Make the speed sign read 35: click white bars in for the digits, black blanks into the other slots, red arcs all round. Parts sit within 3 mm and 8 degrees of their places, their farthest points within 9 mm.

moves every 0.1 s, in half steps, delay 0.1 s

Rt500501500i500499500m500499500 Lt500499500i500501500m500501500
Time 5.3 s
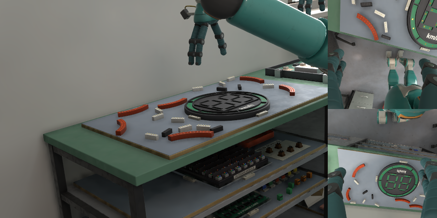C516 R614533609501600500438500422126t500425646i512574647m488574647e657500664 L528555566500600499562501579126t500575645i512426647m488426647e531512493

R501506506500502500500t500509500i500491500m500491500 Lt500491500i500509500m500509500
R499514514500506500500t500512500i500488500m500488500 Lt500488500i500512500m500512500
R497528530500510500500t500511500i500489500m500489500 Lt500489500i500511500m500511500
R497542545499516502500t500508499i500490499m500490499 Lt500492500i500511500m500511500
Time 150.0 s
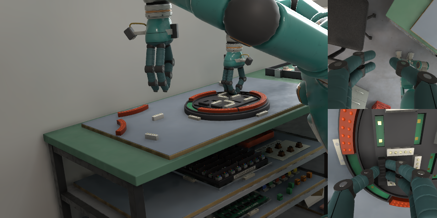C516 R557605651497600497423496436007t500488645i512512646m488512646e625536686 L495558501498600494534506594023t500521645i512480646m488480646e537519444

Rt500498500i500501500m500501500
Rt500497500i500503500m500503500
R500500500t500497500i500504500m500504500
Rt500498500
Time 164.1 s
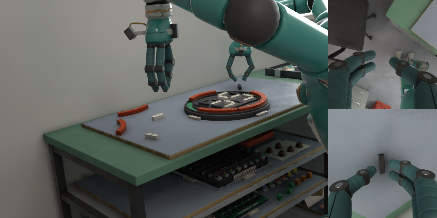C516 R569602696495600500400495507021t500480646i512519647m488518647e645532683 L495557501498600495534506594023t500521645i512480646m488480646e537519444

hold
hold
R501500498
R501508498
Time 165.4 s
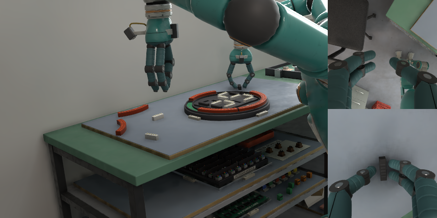C516 R569609696494600501400494506021t500481646i512519647m488518647e644533684 L495558501498600494534506594023t500521645i512480646m488480646e537519444

Rt500506500i500494500m500494500
Rt500506500i500494500m500494500
Rt500501500i500494500m500494500
Rt500504498i500496498m500496498
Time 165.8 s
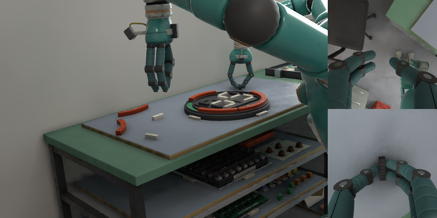C516 R569609696494600501400494506009t500487646i512513648m488513648e644533684 L495558501498600494534506594023t500521645i512480646m488480646e537519444

Rt500511495i500492496m500492496
Rt500517491i500489494m500489494
R501496498t500518492
R500486497i500488495m500488495
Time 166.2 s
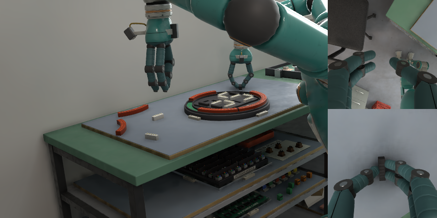C516 R570609696494600501400494506007t500488645i512511646m488511647e644532684 L495558501498600494534506594023t500521645i512480646m488480646e537519444

R497474488500498500500
R493464472500494500500
R490460450500488500500
R485464427500478500500
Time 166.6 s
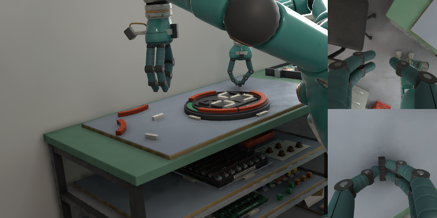C516 R569603691494600500400494503006t500488645i512512646m488511647e645532683 L495558501498600494534506594023t500521645i512480646m488480646e537519444

R479470410500470500500
R478478402498466499500
R478486402498466499500
R478492402500466500500
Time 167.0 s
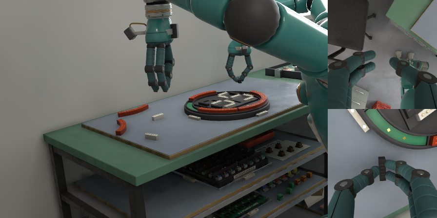C516 R564597672494600499402494481006t500488645i512512646m488511647e640532684 L495558501498600494534506594023t500521645i512480646m488480646e537519444

R478496402500468500500e448502506
R476500401500468500500
R476502401500468500500
R478508402498468499500
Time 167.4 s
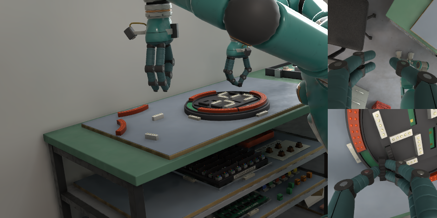C516 R560597650494600498410494457006t500488645i512512646m488511647e627533685 L495557501498600494534506594023t500521645i512480646m488480646e537519444

R479508410498470499500
R484510424500474500500
R488510446499482502500
R492510467497488500500
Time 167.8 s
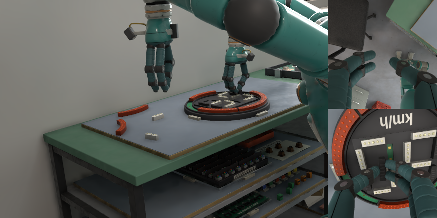C516 R556599632496600497421495439006t500488645i512512646m488511647e612536684 L495558501498600494534506594023t500521645i512480646m488480646e537519444

R497510483
R499506494500498500500
hold
hold
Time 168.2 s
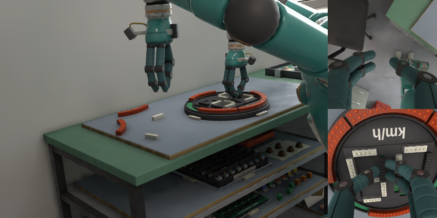C516 R555600629496600496423494436006t500488645i512512646m488511647e610537684 L495558501498600494534506594023t500521645i512480646m488480646e537519444

R499508502500498500500
R497518500501496498500
R497518500e493502500
R497514500e496500499
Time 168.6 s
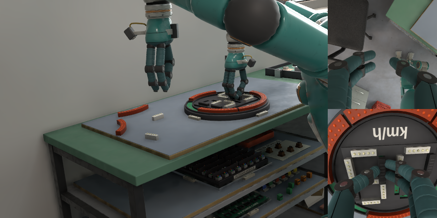C516 R555603629497600497424495435006t500488645i512512646m488511647e609538684 L495557501498600494534506594023t500521645i512480646m488480646e537519444

R498510499e498498499
R500508500e500500500
R500502500e500502500
hold
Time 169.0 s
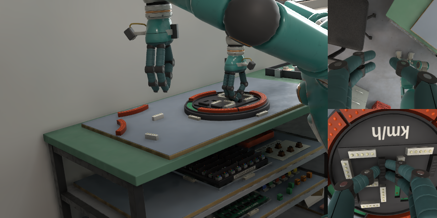C516 R555604629496600497424495435006t500488645i512512646m488511647e609537684 L495557501498600495534506594023t500521645i512480646m488480646e537519444

hold
Rt500508497i500494498m500493498
Rt500499500i500499500m500499500
Rt500498500i500501500m500501500
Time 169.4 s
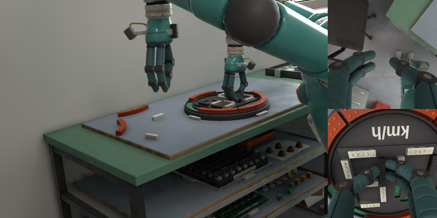C516 R555604629496600497424495435008t500488645i512513647m488512647e609538684 L495558501498600495534506594023t500521645i512480646m488480646e537519444

Rt500497500i500502500m500502500
R502502501t500496500i500503499m500504499
hold
Ri500502500
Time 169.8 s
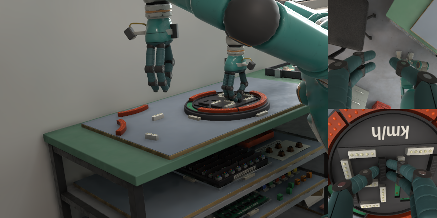C516 R555604629496600497424495435013t500485645i512515646m488515647e609538684 L495558501498600494534506594023t500521645i512480646m488480646e537519444

Rt500497501i500501500m500501500
R500494500502500497500t500497501
R498482499505502494500t500496501
R502474501507502490500t500499500
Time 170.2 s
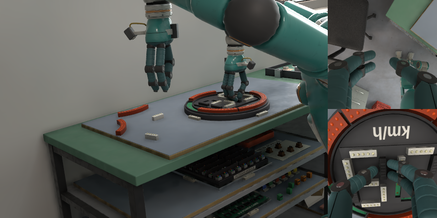C516 R555602629499600499424498435017t500482646i512516646m488516646e607537683 L495558501498600494534506594023t500521645i512480646m488480646e537519444

R511478508511502488500
R514490511511502488500
R513504509507500490500
R508512506505500494500
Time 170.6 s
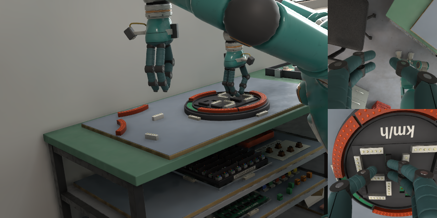C516 R557600631506600506423509436017t500482645i512516646m488517646e604536682 L495558501498600494534506594023t500521645i512480646m488480646e537519444

R503514502
R500516500
R500520500
R502526501i500502501
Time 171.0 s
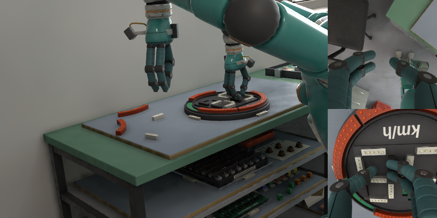C516 R557602631507600507423509436015t500482645i512513645m488514645e603537682 L496557501498600495534506594023t500521645i512480646m488480646e537519444

R503534502i500504502m500503502
R505534504i500506503m500505503
Ri500508505m500508505
R508530506i500510506m500510506
Ri500512507m500511507
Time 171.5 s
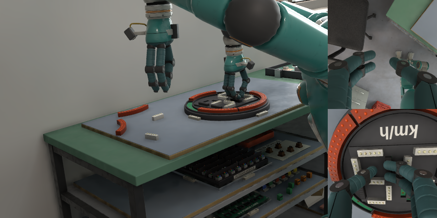C516 R557603630506600506423508436011t500482645i512510643m488511643e603538682 L496558500498600495534506594023t500521645i512480646m488480646e537519444

Ri500514507m500512507
R508518506i500515508m500514507
R508498506i500516508m500515507
R503476502498500499500i500516507m500515506
R495454496495500506500i500514504m500512504
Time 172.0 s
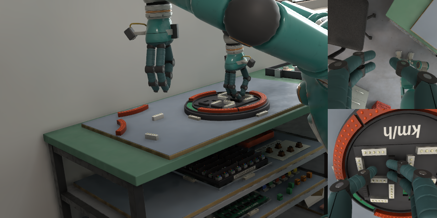C516 R558600631507600506423509436023t500482645i512522650m488522649e604537682 L495558501498600494534506594023t500521645i512480646m488480646e537520444

R494428495492500511500i500501499m500499499
R500410497491500513500i500492497m500492497e540464502
R502412501489500512500i500491496e542466501
R502430501491500508500i500493497m500494498
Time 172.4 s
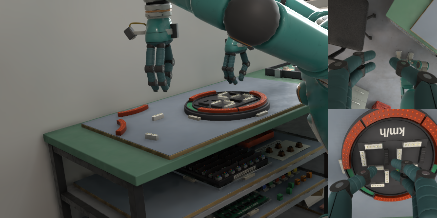C516 R557583630498600498423497436020t500482645i512520648m488519648e612530683 L495557501498600495534506594023t500521645i512480646m488480646e537519444

R502456501496500505500
R500482500499498502500
hold
hold
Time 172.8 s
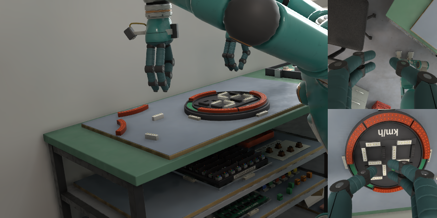C516 R557577631496600496424494436017t500482645i512517646m488517647e614529683 L495557501498600494534506594023t500521645i512480646m488480646e537519444

R500500500
B501502500
B504506500
B508513500
B512520500
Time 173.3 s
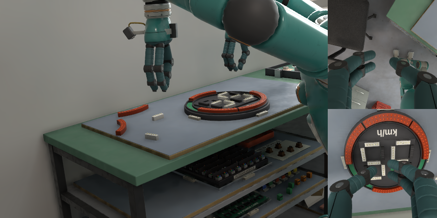C516 R555577629495600496424494436017t500482645i512517646m488517647e611529681 L493557499498600494534506594023t500521645i512480646m488480646e534519442

B516525499
B518529499
B520532499
B521534499
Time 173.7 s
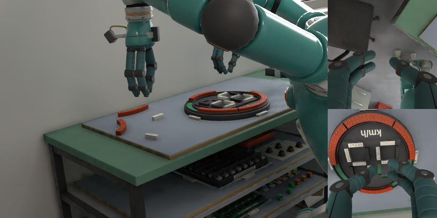C516 R544577620496600496423494436017t500482645i512517646m488517647e600529672 L482557491498600494534506594023t500521645i512480646m488480646e523519434

B521534499
B520533500
B519530500
B516525499
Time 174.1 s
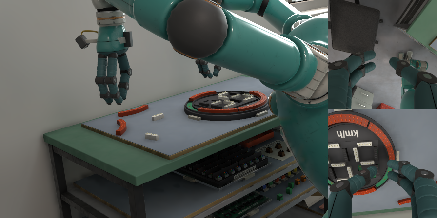C516 R530577610496600496423494436017t500482645i512517646m488517647e587529662 L468558480498600495534506594023t500521645i512480646m488480646e509519424

B512519499
B508513500
B504507500
hold
